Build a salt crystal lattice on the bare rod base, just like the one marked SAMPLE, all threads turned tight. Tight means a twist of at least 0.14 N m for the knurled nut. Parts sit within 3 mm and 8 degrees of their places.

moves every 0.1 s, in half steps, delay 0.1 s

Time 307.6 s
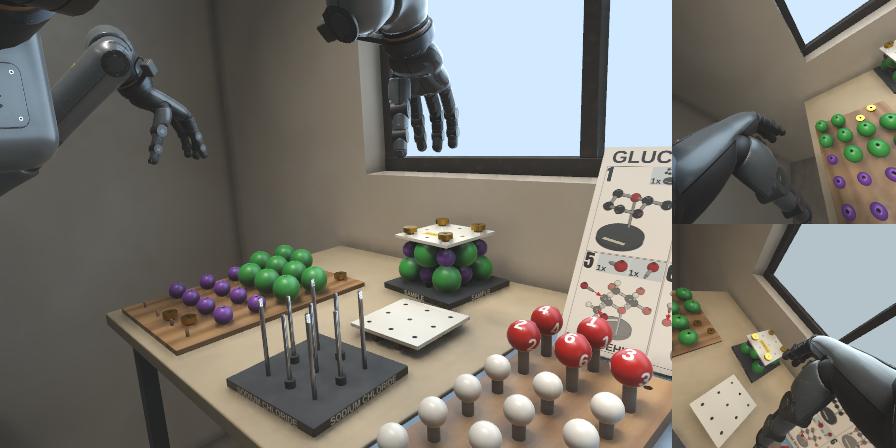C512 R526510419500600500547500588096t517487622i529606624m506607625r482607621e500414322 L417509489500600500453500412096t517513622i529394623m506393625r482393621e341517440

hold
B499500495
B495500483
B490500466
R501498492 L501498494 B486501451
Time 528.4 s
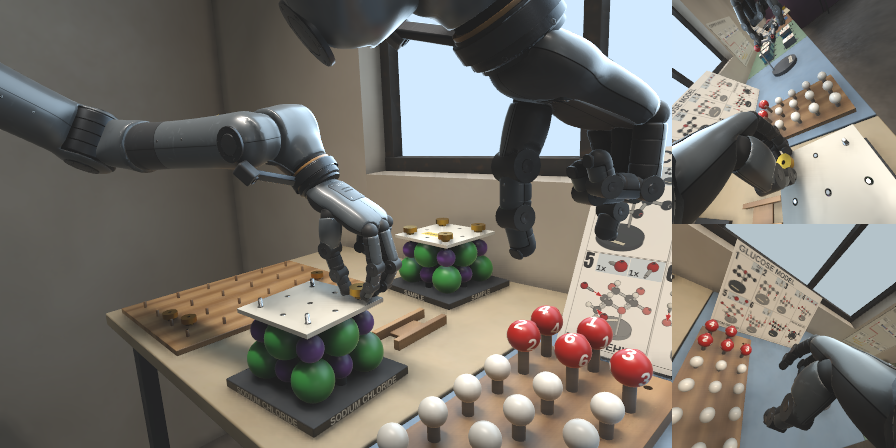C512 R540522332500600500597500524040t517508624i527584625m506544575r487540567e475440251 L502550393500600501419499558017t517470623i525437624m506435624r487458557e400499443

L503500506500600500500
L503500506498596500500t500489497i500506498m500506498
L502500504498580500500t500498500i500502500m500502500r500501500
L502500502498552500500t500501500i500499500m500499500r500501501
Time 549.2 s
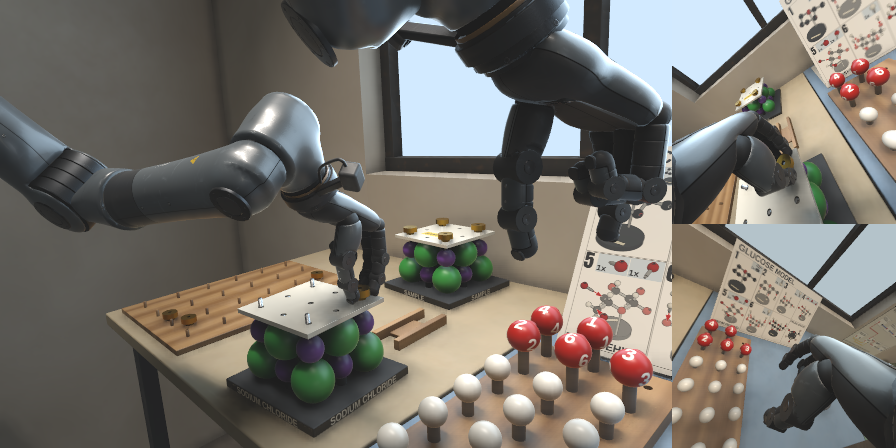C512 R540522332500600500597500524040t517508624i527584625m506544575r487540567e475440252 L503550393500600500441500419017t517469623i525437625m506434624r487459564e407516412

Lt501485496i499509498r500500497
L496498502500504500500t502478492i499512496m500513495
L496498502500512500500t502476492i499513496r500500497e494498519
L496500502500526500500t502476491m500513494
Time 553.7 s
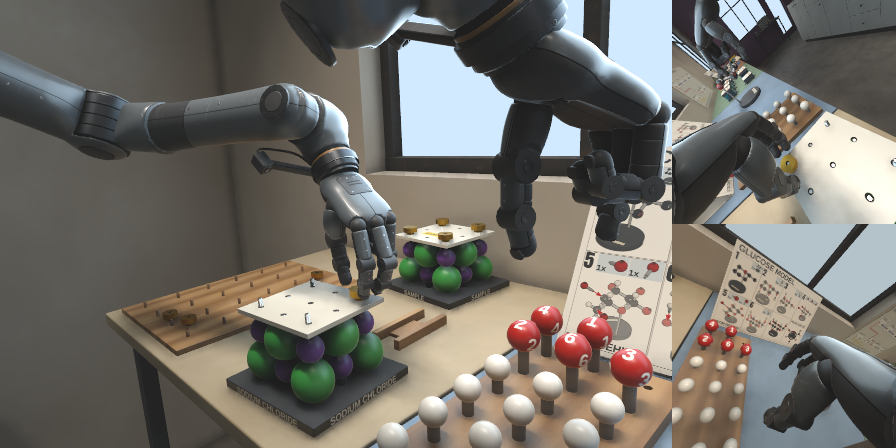C512 R540522332500600500597500524040t517508624i527584625m506544575r487540567e475440252 L502547394500600500447500585038t517481623i526426625m506426625r487460566e407494441

L486486568500482500500
L480502588500476500500
L479514598500474500500
L479520602500474500500
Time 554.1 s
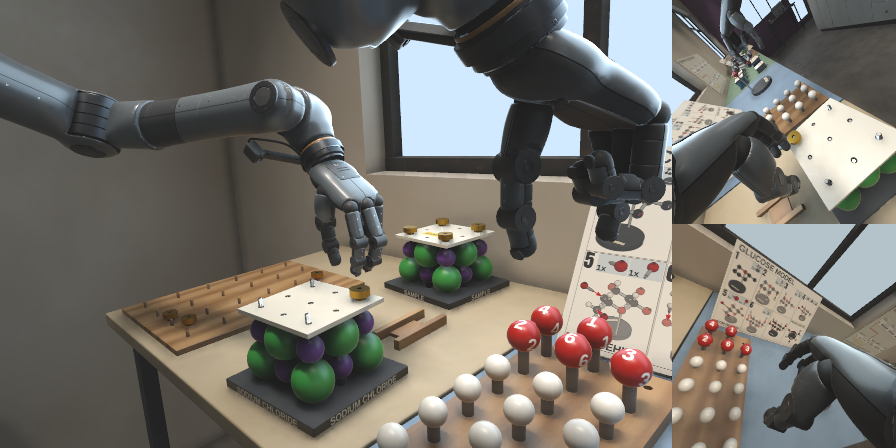C512 R540522332500600500597500524040t517508624i527584625m506544575r487540567e475440251 L498546409500600501435500576038t517481623i526426625m506426625r487460567e400493447

L479518602500474500500
L479518602500474500500e456494524
L479518602500474500500
L479518602500474500500
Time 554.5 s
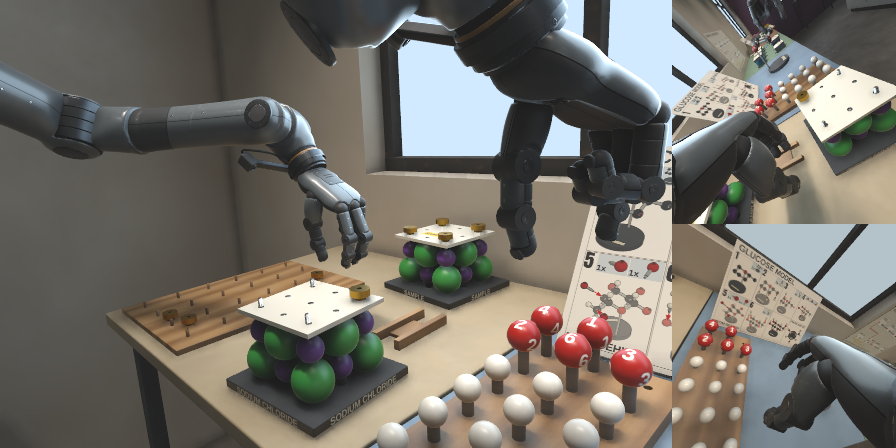C512 R540522332500600500597500524040t517508624i527584625m506544575r487540567e475440252 L494549431500600500422500562038t517481623i526426625m506426625r487460567e389493452

L477520602500474500500
L479518602500474500500
L479518602500474500500
L479518602500474500500
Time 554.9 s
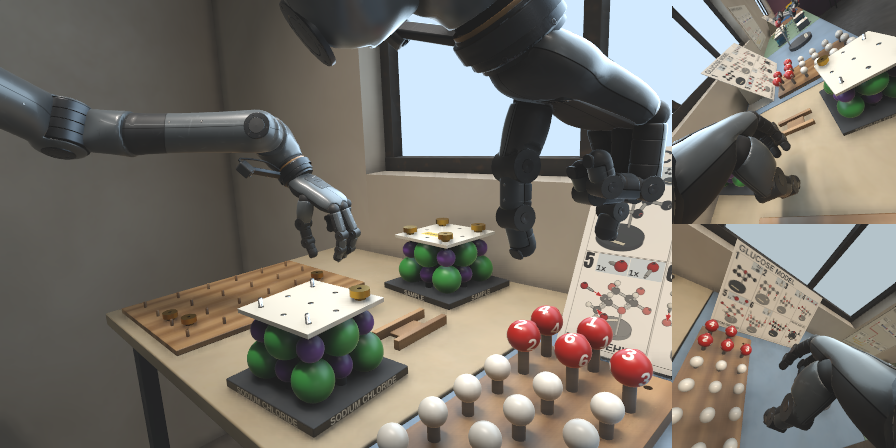C512 R540522332500600500597500524040t517508624i527584625m506544575r487540567e475440252 L489554453500600500411500546038t517481623i526426625m506426625r487460567e382493455

L477518602502472500500
L477518602502472500500
L479518602500474500500e498492504
L481518598500472500500
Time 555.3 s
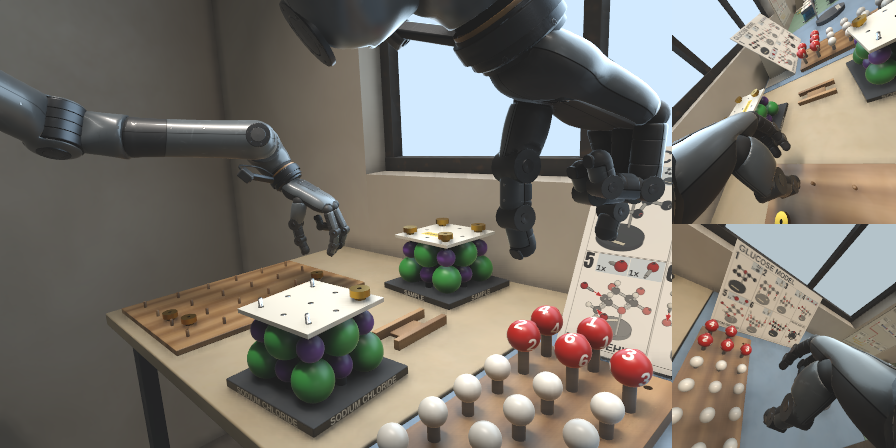C512 R540522332500600500597500524040t517508624i527584625m506544575r487540567e475440252 L484558475500600500404500527038t517481623i526426625m506426625r487460567e379493456

L482524588502474500500
L484538570502482500500
L490546549502488500500
L496546526
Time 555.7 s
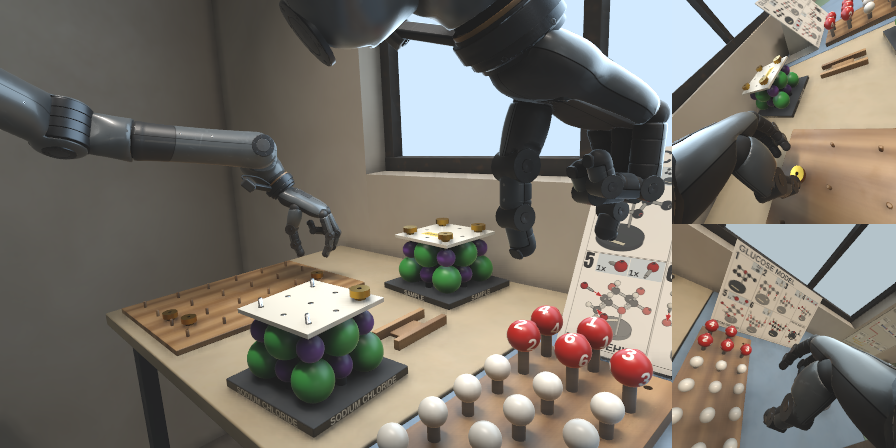C512 R540522332500600500597500524040t517508624i527584625m506544575r487540567e475440251 L480564493500600500401500511038t517481623i526426625m506426625r487460567e382493456

L499538510
hold
L500504500
hold
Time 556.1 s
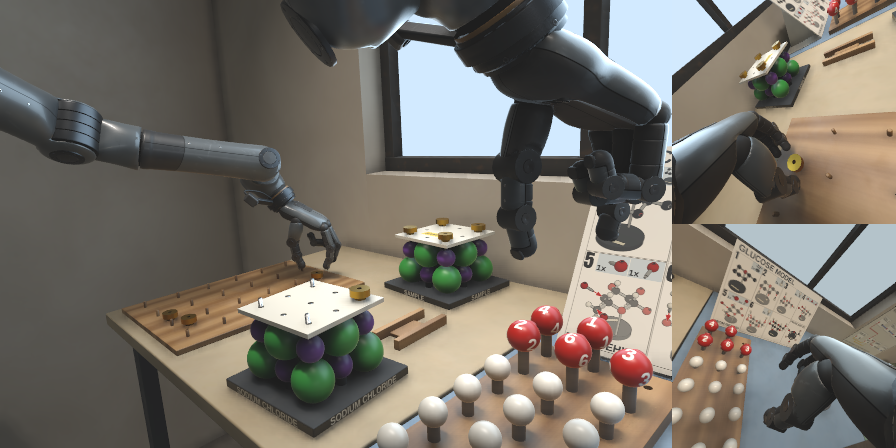C512 R540522332500600500597500524040t517508624i527584625m506544575r487540567e475440251 L480571495500600500400500510038t517481623i526426625m506426625r487460567e386495453

hold
L500500498
L502502496
L503504492
L503504492498500500500
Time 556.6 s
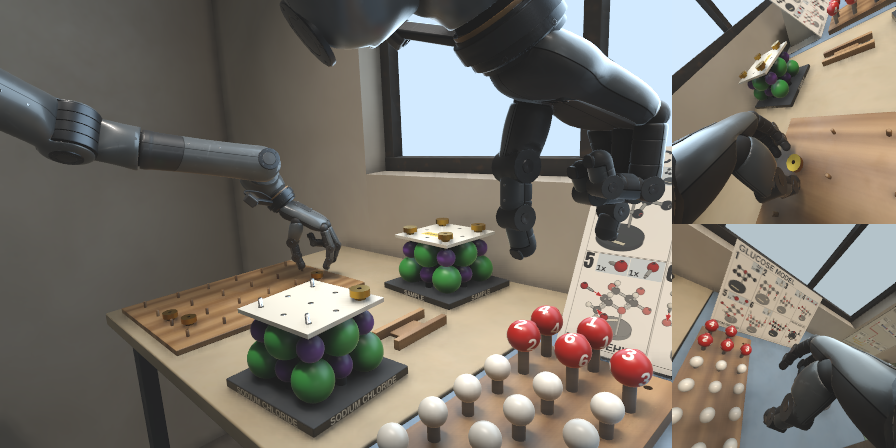C512 R540522332500600500597500524040t517508624i527584625m506544575r487540567e475440251 L480571495500600500400500510038t517481623i526426625m506426625r487460567e386495453

L501506494
L502508496
L500510498
L500510500
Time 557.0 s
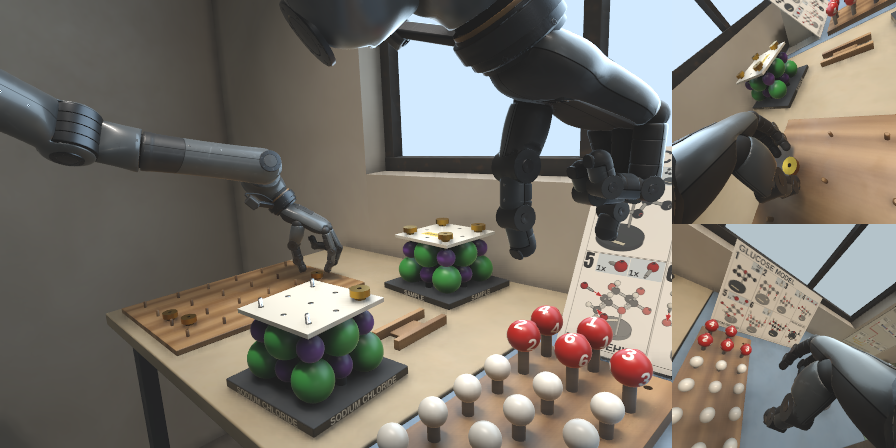C512 R540522332500600500597500524040t517508624i527584625m506544575r487540567e475440251 L481572493500600499400500510038t517481623i526426625m506426625r487460567e387496452

L500510500
L500510500
L500510500
L500510500
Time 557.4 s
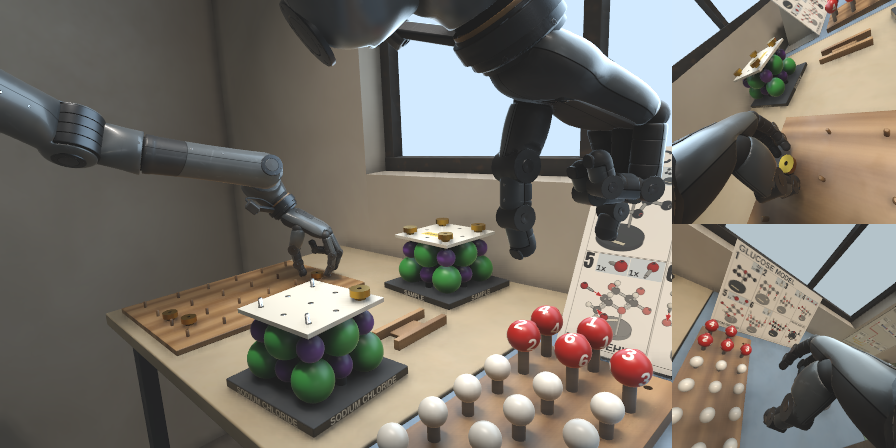C512 R540522332500600500597500524040t517508624i527584625m506544575r487540567e475440251 L481575493500600499400500510038t517481623i526426625m506426625r487460567e388497451

L500510500
L500510500
L498500500t499499500
hold
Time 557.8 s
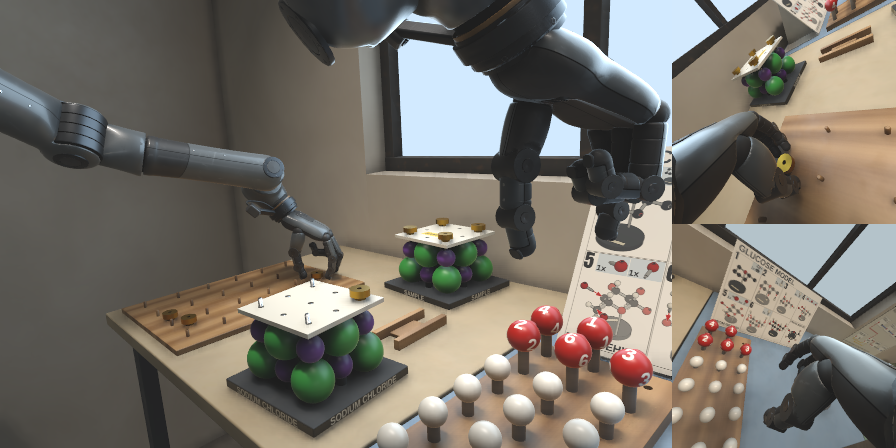C512 R540522332500600500597500524040t517508624i527584625m506544575r487540567e475440251 L481576493500600500400500510038t517481623i526426625m506426625r487460567e390497450

hold
hold
hold
hold
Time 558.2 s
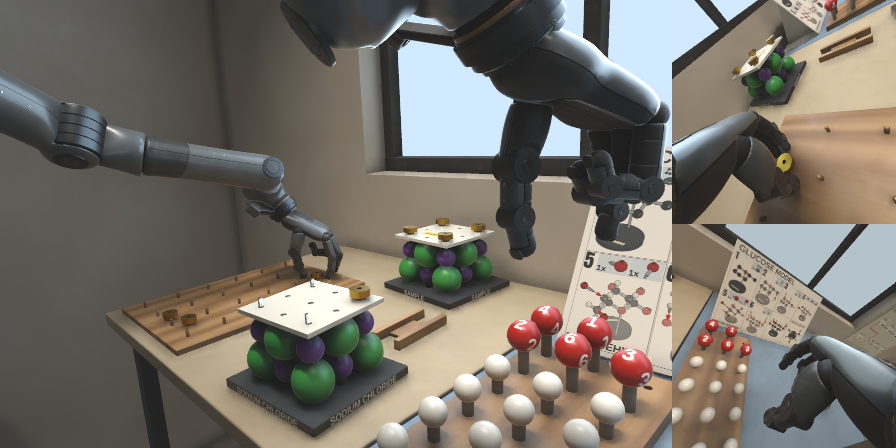C512 R540522332500600500597500524040t517508624i527584625m506544575r487540567e475440251 L481576493500600499400500510037t517480623i526426625m506426625r487460567e389497451

L502498500
Lt500498500i500503500m500503500
L500496500t500496500i499505500m500505500
Lt500496500i499506500m500505500
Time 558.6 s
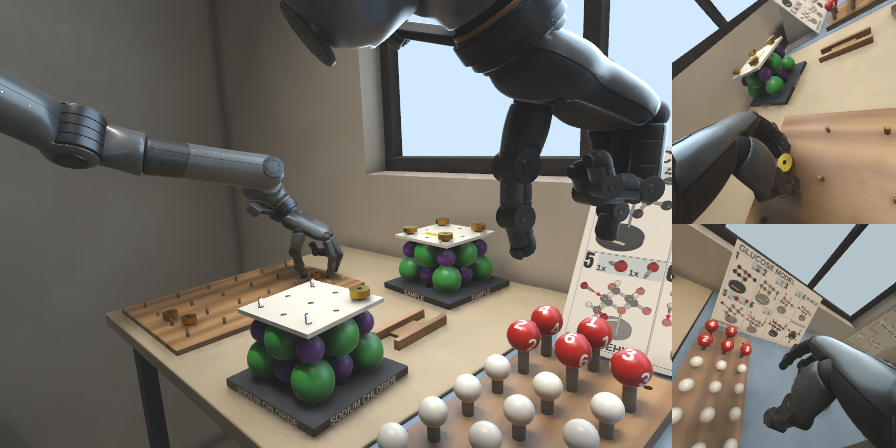C512 R540522332500600500597500524040t517508624i527584625m506544575r487540567e475440251 L481575493500600499400500510035t516479623i526428625m506428625r487460567e389497451

Lt500496500i499506500m500505500
Lt500496500i499506500m500505500
L500500500i499506500m500505500
Lt500496500i499506500m500505500
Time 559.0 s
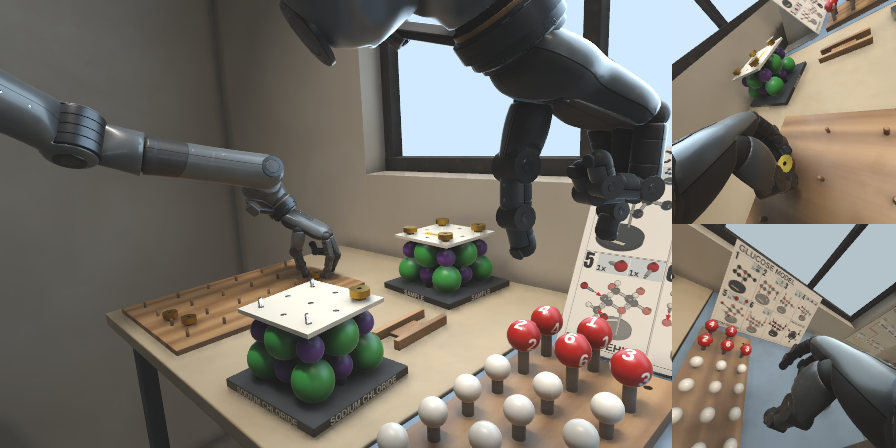C512 R540522332500600500597500524040t517508624i527584625m506544575r487540567e475440251 L481575493500600500400500510023t517474623i525435625m506434625r487460567e388497451

Lt500501500i500502500m500505500
Lt501498499i500502499m500501499
Lt501493498i500504498m500501498r500500498
Lt501491499m500501499r500500497
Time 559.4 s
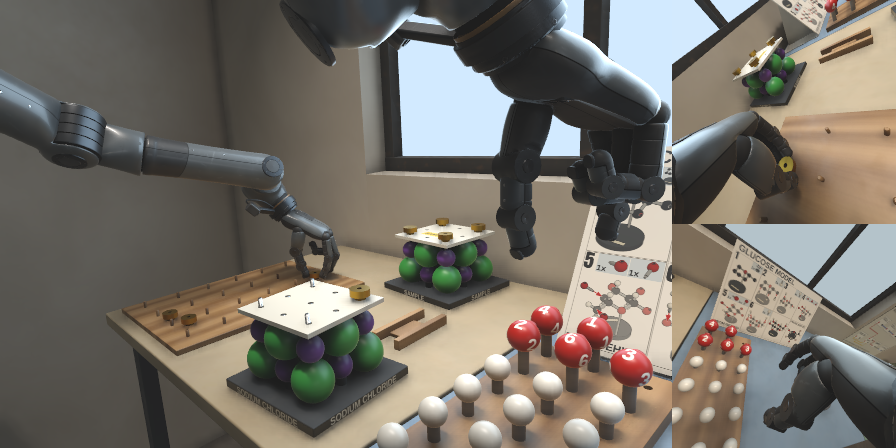C512 R540522332500600500597500524040t517508624i527584625m506544575r487540567e475440251 L481575493500600500400500510021t517475623i525438625m506437625r487460567e388497451

Lt500492499
Lm500503499r500500497
Li500504499r500500497
Li500505499r500500497
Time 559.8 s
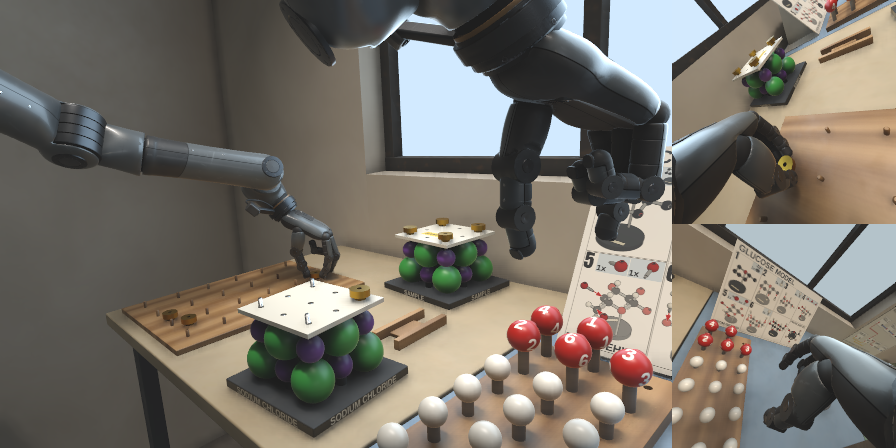C512 R540522332500600500597500524040t517508624i527584625m506544575r487540567e475440251 L481575493500600499400500510019t516473623i525438625m506436624r487460563e388497451

Lr500500497
Lt501493498r500500497
Lt501492498
Lr500499498
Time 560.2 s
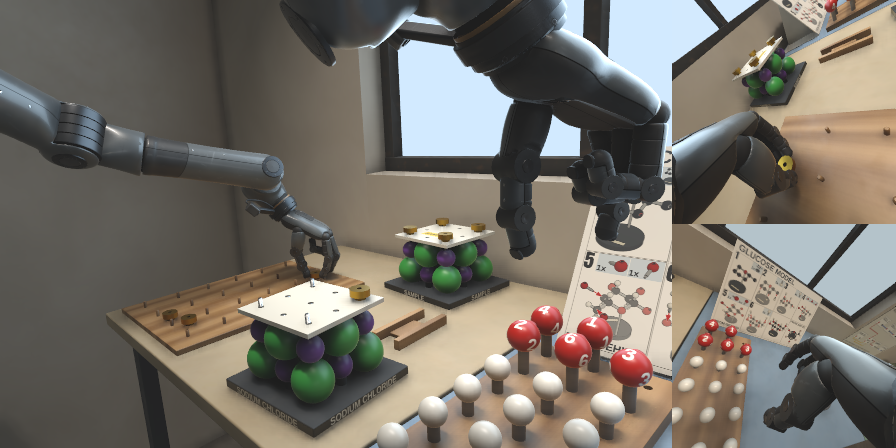C512 R540522332500600500597500524040t517508624i527584625m506544575r487540567e475440251 L481575493500600499400500510019t516473623i525438625m506437624r487460559e388497451

L500496500m500504499
L500482498r500499499
L500462496r500499499
L500440480t501491498i500505498r500499499
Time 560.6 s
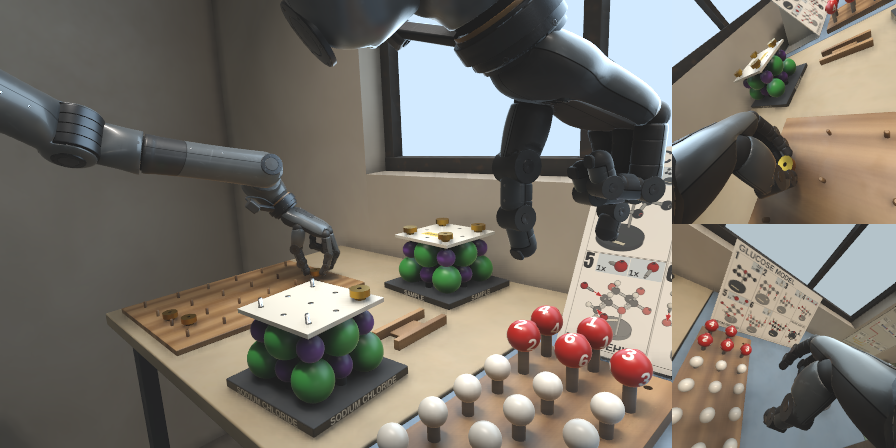C512 R540522332500600500597500524040t517508624i527584625m506544575r487540567e475440251 L481573493500600500400500510019t516473623i525438625m506437624r487459558e387497451

L500428458r500499499
L502440430i500506499
L504458407
L505472395498502502500
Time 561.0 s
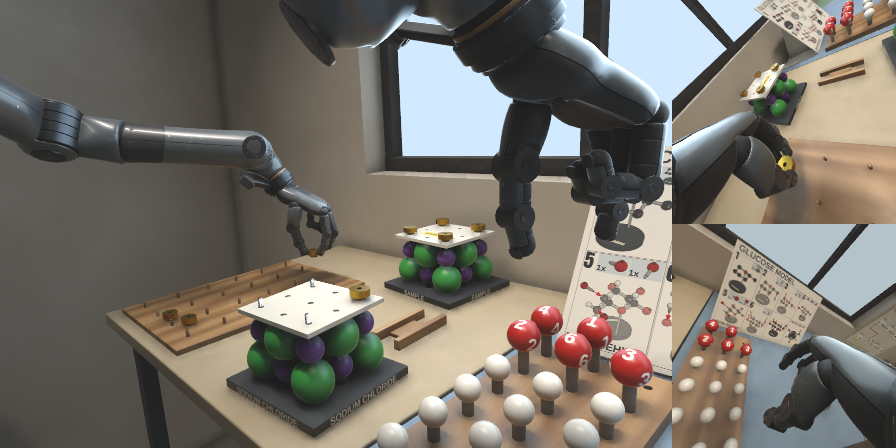C512 R540522332500600500597500524040t517508624i527584625m506544575r487540567e475440252 L481560482500600500400500510019t516473623i525438625m506437624r486458556e377494456

L505476393
L505476393
L505476395
L505476395
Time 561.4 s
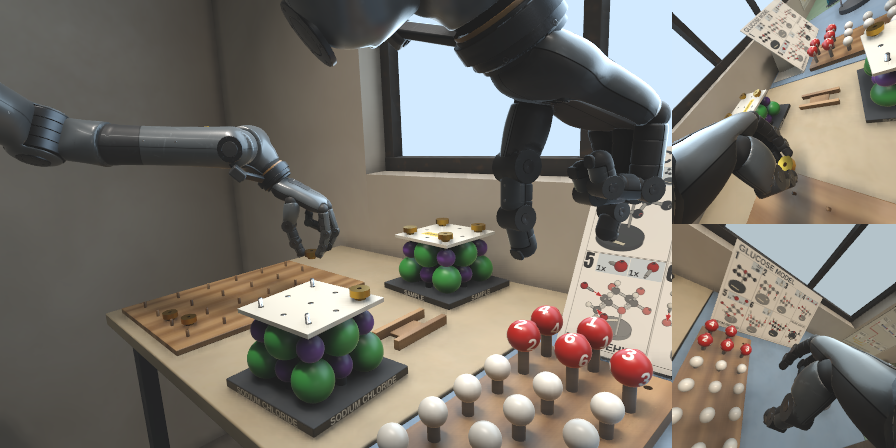C512 R540522332500600500597500524040t517508624i527584625m506544575r487540567e475440251 L482554459500600500401500510019t516473623i525438625m506437624r486458556e370495457

L505478393e501512494
L505478393
L507476395
L505478395500502500500
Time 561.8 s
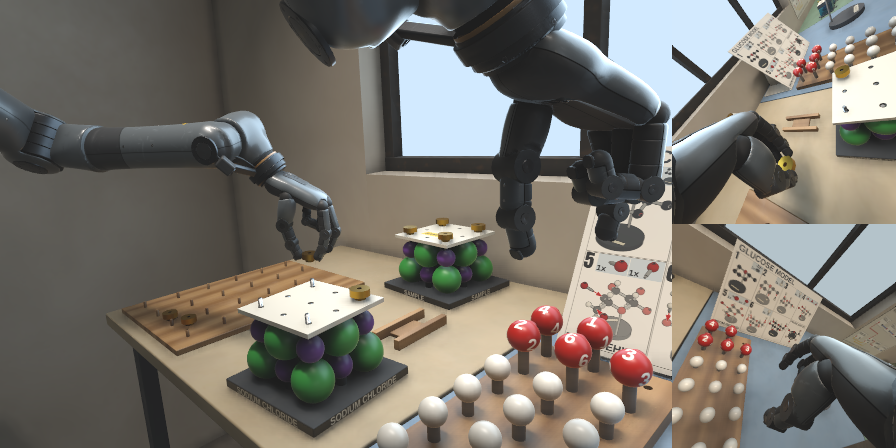C512 R540522332500600500597500524040t517508624i527584625m506544575r487540567e475440251 L484549437500600500400500510019t516473623i525438625m506437624r486458556e371498455

L505476395
L505476395
L505476393
L505478395
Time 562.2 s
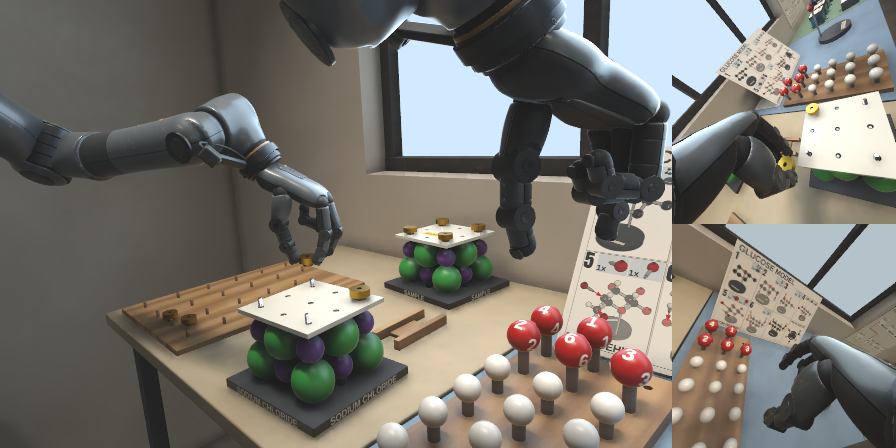C512 R540522332500600500597500524040t517508624i527584625m506544575r487540567e475440251 L485544414500600500401500510019t516473623i525438625m506437624r486458556e376503451

L505478395
L505476395
L505480397
L503496403e549510464
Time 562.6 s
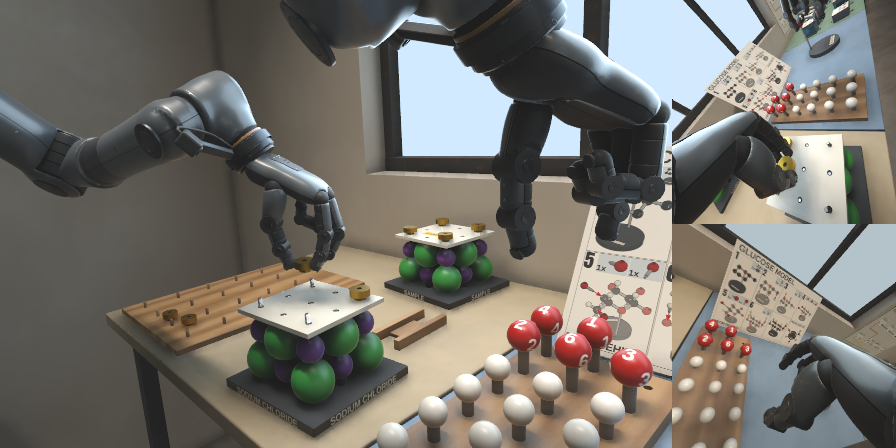C512 R540522332500600500597500524040t517508624i527584625m506544575r487540567e475440251 L486539392500600500401500510019t516473623i525438625m506437624r486458556e386508444

L503516415
L501530448
L500536478
L500526496
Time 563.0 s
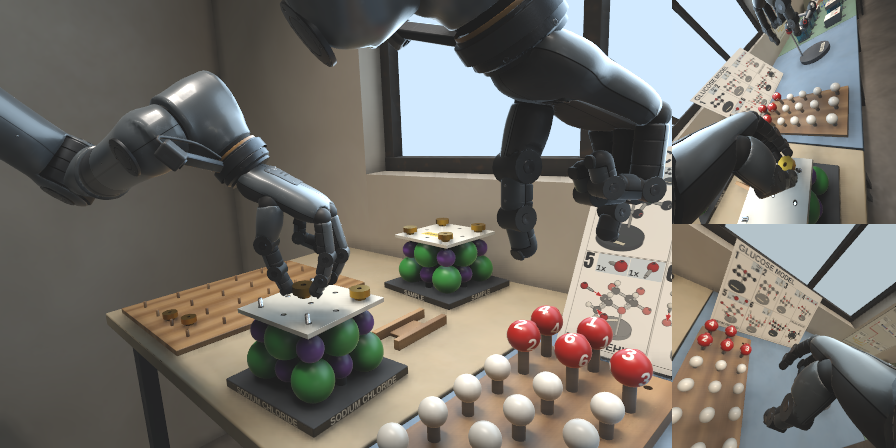C512 R540522332500600500597500524040t517508624i527584625m506544575r487540567e475440251 L487543377500600500401500510019t516473623i525438625m506437624r486458556e394511437

hold
hold
hold
L500500500
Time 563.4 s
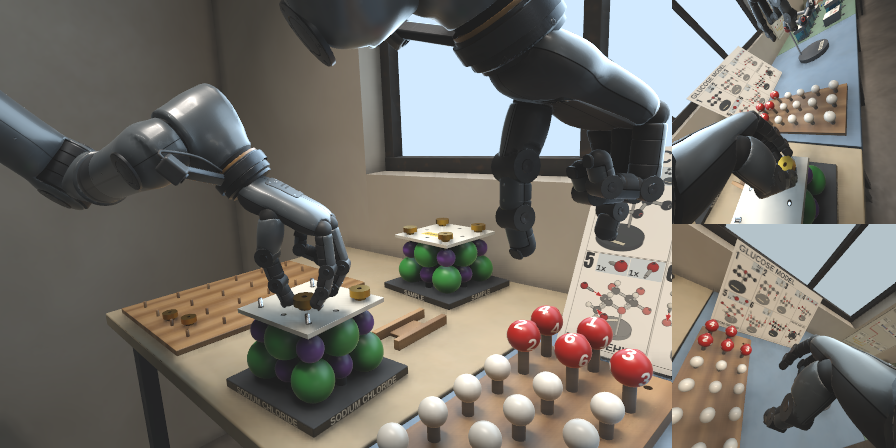C512 R540522332500600500597500524040t517508624i527584625m506544575r487540567e475440251 L487545377500600500401500510019t516473623i525438625m506437624r486458556e393512436

L500502502
L502506502
L502508502
L500508500
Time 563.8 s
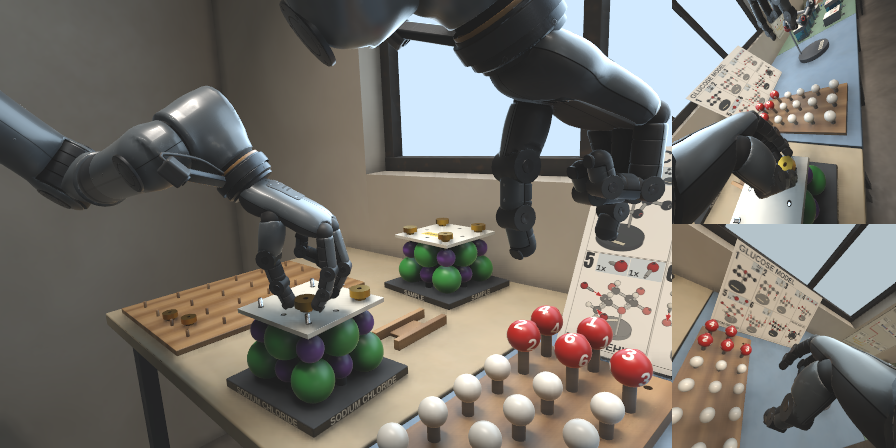C512 R540522332500600500597500524040t517508624i527584625m506544575r487540567e475440251 L487546377500600500401500510019t516473623i525438625m506437624r486458556e393512436

L500508500
L500508500
L498506500
L498506500
